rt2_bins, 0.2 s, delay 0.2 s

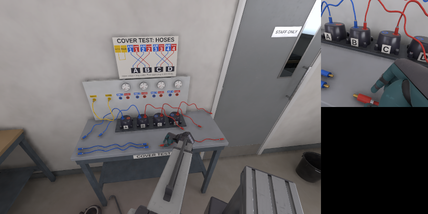R 265 -551 880, 47 27 -84, 53 -84 2, 8, tips 15 29 122, 15 67 123, 6 36 87, -8 31 78, -18 32 71. Base. Head -64 35. Camera -10 90 1696, 35 -74 -58, -90 -43 0

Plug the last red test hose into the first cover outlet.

0 129 129 123 128 128 128 234 128 128 128 128 128 128 128 128 128 128 128 128 128 128 128 128 128 128 128 128
